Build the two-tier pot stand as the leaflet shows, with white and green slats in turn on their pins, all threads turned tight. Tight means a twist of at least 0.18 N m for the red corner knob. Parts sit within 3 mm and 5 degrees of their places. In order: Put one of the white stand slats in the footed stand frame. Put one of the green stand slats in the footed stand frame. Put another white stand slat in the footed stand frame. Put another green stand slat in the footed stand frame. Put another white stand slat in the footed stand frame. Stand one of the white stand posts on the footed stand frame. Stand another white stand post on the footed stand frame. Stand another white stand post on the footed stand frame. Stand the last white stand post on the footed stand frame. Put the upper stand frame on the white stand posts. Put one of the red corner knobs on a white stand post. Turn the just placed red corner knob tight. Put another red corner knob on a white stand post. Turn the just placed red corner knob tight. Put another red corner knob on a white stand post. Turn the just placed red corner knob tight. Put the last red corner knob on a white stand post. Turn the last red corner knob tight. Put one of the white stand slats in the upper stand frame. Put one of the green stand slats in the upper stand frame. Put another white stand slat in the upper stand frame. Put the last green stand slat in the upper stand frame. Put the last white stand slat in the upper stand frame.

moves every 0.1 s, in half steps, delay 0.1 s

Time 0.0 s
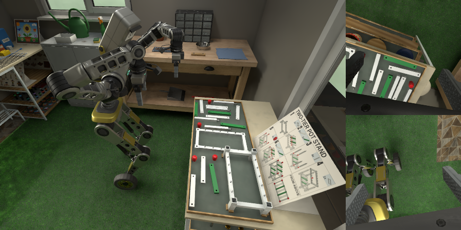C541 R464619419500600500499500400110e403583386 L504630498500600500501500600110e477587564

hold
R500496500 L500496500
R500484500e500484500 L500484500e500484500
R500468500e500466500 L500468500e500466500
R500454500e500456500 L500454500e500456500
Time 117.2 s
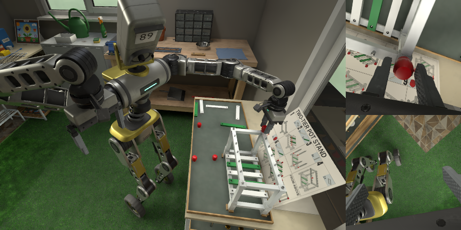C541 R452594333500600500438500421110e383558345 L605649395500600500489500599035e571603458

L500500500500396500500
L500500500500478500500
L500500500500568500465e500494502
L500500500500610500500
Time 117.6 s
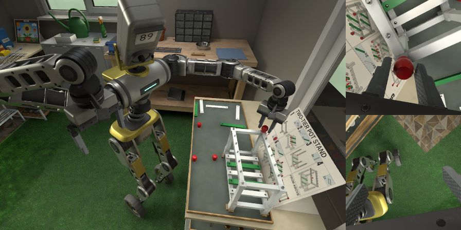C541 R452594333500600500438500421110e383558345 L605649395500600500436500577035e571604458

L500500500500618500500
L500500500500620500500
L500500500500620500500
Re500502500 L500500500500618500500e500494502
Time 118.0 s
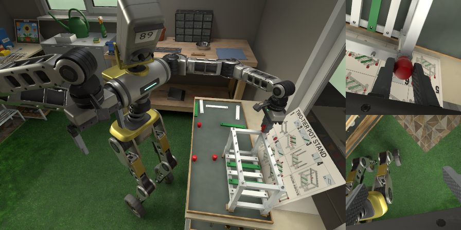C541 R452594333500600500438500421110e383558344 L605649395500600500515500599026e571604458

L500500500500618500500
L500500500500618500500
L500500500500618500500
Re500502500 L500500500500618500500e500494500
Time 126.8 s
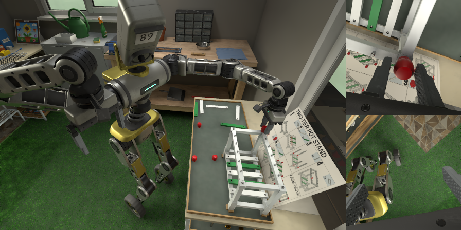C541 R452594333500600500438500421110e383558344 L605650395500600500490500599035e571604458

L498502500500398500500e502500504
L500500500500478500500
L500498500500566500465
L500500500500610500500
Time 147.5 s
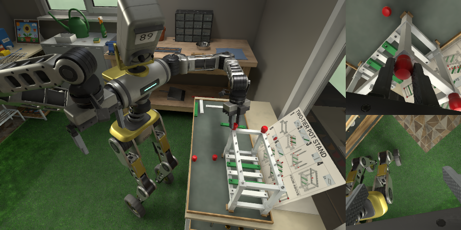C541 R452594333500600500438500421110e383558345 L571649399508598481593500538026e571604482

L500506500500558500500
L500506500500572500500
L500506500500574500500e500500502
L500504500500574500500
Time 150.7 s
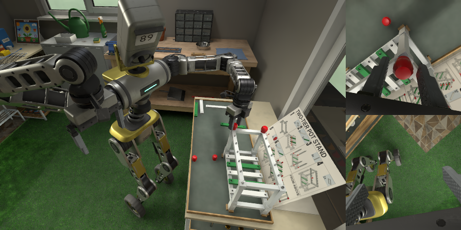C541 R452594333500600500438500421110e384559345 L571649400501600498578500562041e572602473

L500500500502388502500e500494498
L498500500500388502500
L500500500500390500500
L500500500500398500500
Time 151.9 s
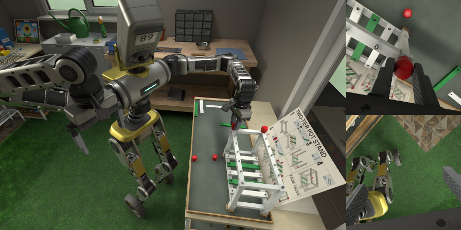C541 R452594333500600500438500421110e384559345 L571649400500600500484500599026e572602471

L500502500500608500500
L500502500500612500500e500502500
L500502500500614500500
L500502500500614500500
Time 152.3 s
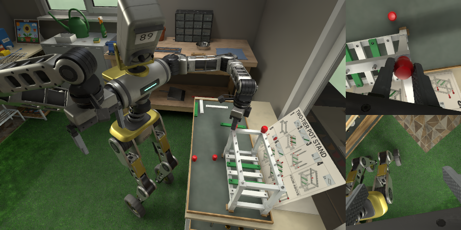C541 R452594333500600500438500421110e383558345 L571649400500600500560500580026e572602472

L500502500500612500500e500500498
L500502500500612500500
L500502500500612500500
L500502500500612500500
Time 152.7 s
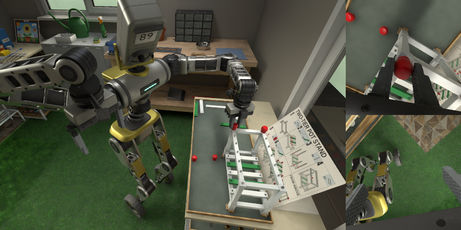C541 R452594333500600500438500421110e383558345 L571649400500600500600500509026e572602472

L500502500500614500500e500500498
L500502500500614500500
L500502500500612500500
Re500502500 L500502500500612500500e500498500
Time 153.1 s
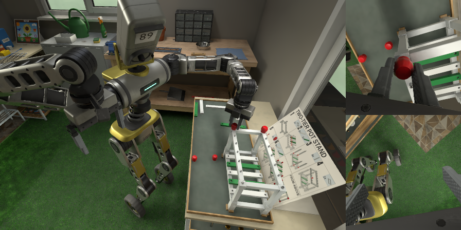C541 R452594333500600500438500421110e383558345 L571649400500600500573500431026e572603472

L500502500500614500500
L500502500500614500500
L500502500500612500500
L500502500500612500500e500500498
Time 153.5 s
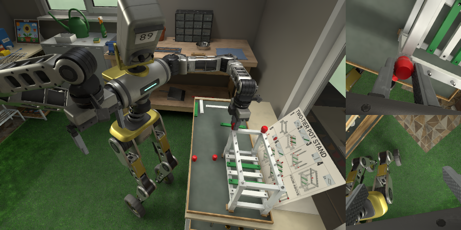C541 R452594333500600500438500421110e383558345 L571649400500600500497500400026e572603471

L500502500500612500500
L500502500500606500500
L500502500500566500500
L500502500500524500500
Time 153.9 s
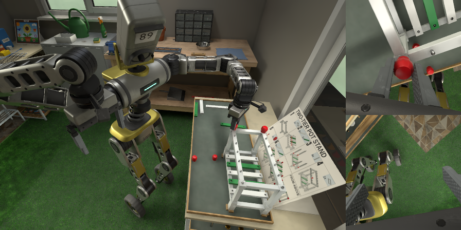C541 R452594333500600500438500421110e383558344 L571649400500600500428500430026e572603471

hold
hold
Re500502500 L500502500500452500510e500494502
L500502500500406500508
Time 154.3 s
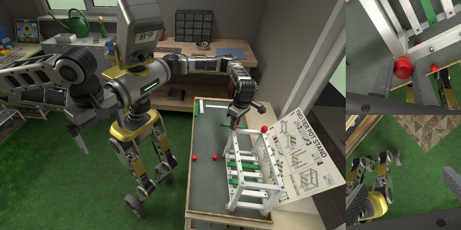C541 R452594333500600500438500421110e383558344 L571649400500600500428500431026e572604471

L500502500500388500500
L500498500500388500500
L500498500500388500500e500496498
L500500500500386500500
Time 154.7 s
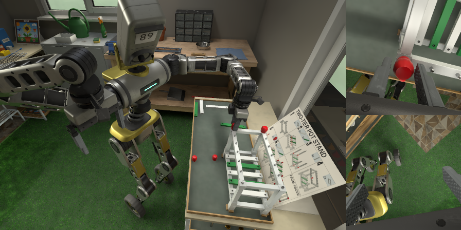C541 R452594333500600500438500421110e383558344 L571649400500600500501500400034e572603471

L500500500500386498500
L500500500500388500500e498496502
L500500500500388500500
L502500500500388500500
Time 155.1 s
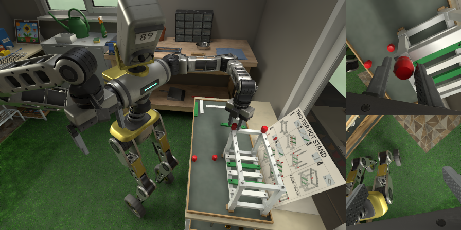C541 R452594333500600500438500421110e383558344 L571649400500600500575500434034e572603472

L500500500500388500500
L500500500500388500500e500498498
L500500500500388500500
L500500500500388500500
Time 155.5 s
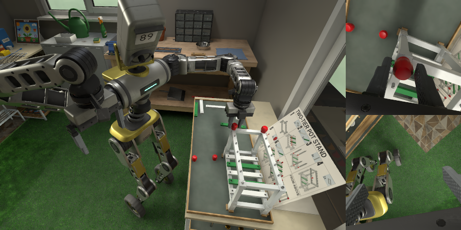C541 R452594333500600500438500421110e383558345 L571649400500600500599500512034e572603472

L500500500500388500500e500496498
L500500500500388500500
L500500500500388500500
L500500500500388500500e500498500
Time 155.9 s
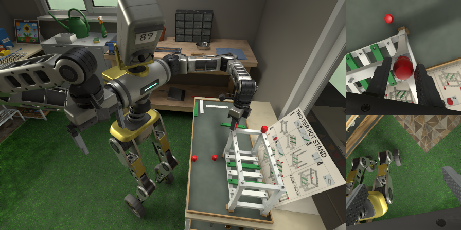C541 R452594333500600500438500421110e383558344 L571649400500600500558500582034e572602471

L500500500498388500500
L500500500498404500500
Re500502500 L500500500500482500500e500496500
L500500500500566500465
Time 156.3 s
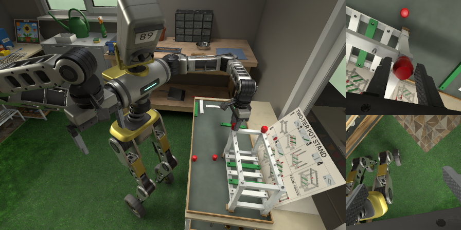C541 R452594333500600500438500421110e383558344 L571649400500600500491500600034e572602472

L500500500500606500500
L500500500500614500500
L500500500500616500500e500500496
L500500500500616500500
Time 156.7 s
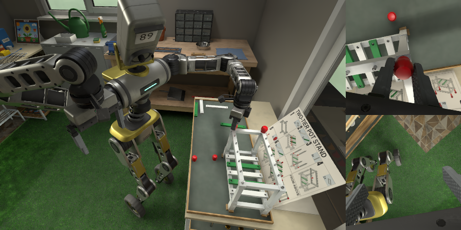C541 R452594333500600500438500421110e383558344 L571649400500600500562500578026e572603472

L500500500500614500500
L500500500500614500500e500498496
L500500500500616500500
L500500500500616500500
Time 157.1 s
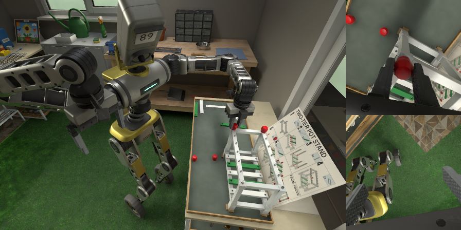C541 R452594333500600500438500421110e383558344 L571649400500600500600500504026e572603472

L500500500500614498500
L500500500500614498500e500498498
L500500500500614500500
L500500500500614500500
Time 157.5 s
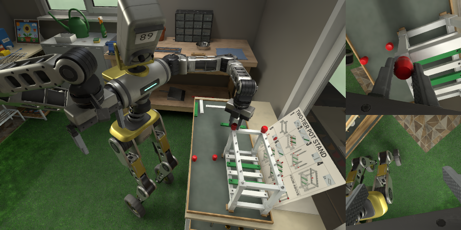C541 R452594333500600500438500421110e383558344 L571649400500600500569500427026e572603472

L500500500500616500500e500500498
L500500500500616500500
L500500500500614500500
Re500502500 L500500500500614500500e500498502
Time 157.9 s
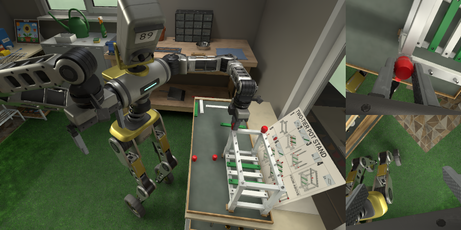C541 R452594333500600500438500421110e383558344 L571649400500600500490500400026e572603471

L500500500498616500500
L500500500498616500500
L500500500500614500500
L500500498500606500500e500498500
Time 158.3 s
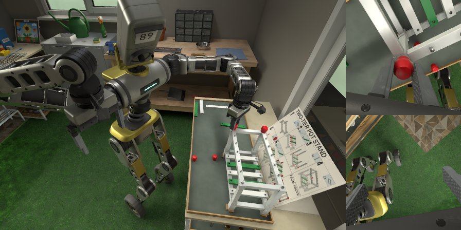C541 R452594333500600500438500421110e383558344 L571650400500600500418500442026e572603472

L500500498500568500500
hold
L500500500
hold
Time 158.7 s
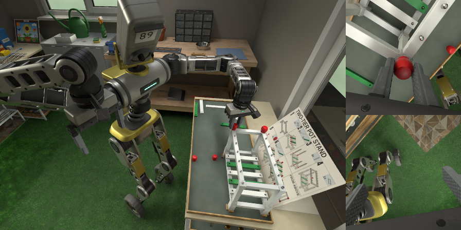C541 R452594333500600500438500421110e383558344 L571650400500600500402500479026e572603471

L500500500498492500510
L500500500500454500509
L500500500500410500500
Re500502500 L500500500500390500500e500496500
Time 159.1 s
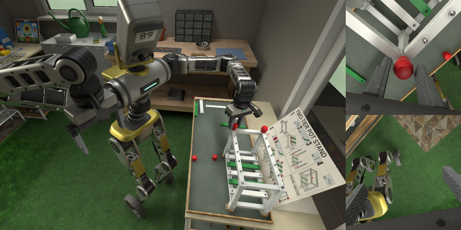C541 R452594333500600500438500421110e383558344 L571650400500600500410500457035e572603471

L500500500500386500500
L500500500500386500500
L500500500500386500500
Re500502500 L500500500500386500500e500496500
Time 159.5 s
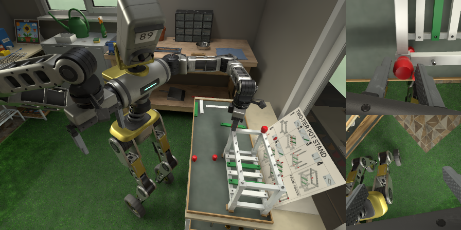C541 R452594333500600500438500421110e383558344 L571650400500600500473500404035e572603471

L500500500500386500500
L500500500500384500500
L500500500500384500500
Re500502500 L500500500500386500500e500494500
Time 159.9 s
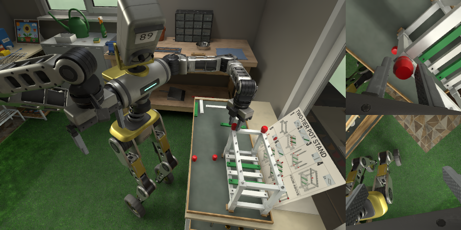C541 R452594333500600500438500421110e383558344 L571650400500600500555500416035e572603472

Re500498506 L500500500500386500500
L500500500500386500500
L500500500500386500500
L500500500500386500500
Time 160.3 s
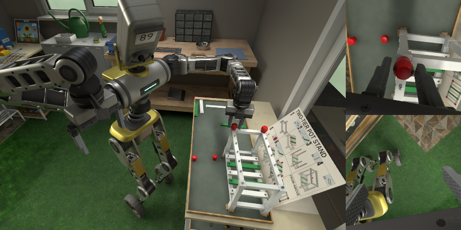C541 R452594333500600500438500421110e383558345 L571650400500600500599500486035e572603472

L500500500500386500500e500496498
L500500500500386500500
L500500500500386500500
L500502500500384502500e500498498
